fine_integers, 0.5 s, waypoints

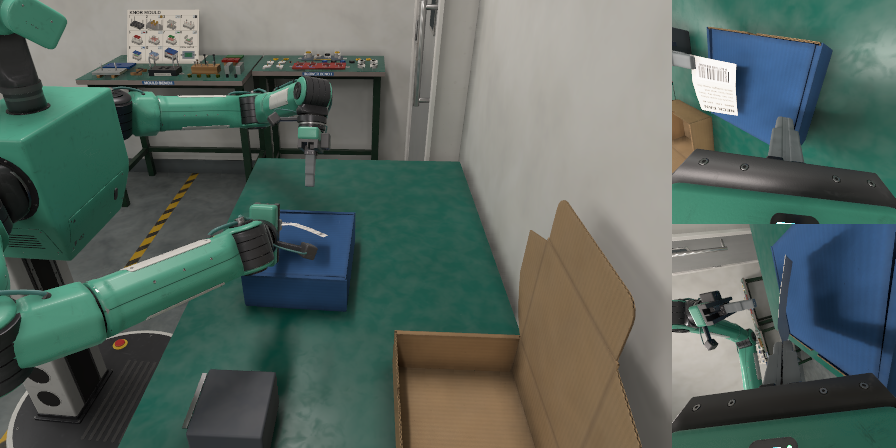R 567 -73 160, 0 93 -38, -1 -38 -93, 0. L 607 124 162, 0 -50 -87, -1 87 -50, 0. Base. Camera 782 -897 687, -9 84 -53, 99 10 -1
56700,-7281,16032,-19560,70,107,10,60715,12444,16158,-110,30328,-8087,0,0,0,0

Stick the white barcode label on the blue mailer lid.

56485,-7269,13746,-19430,68,118,0,61764,8953,15173,-109,30331,-8083,0,11,5,-1
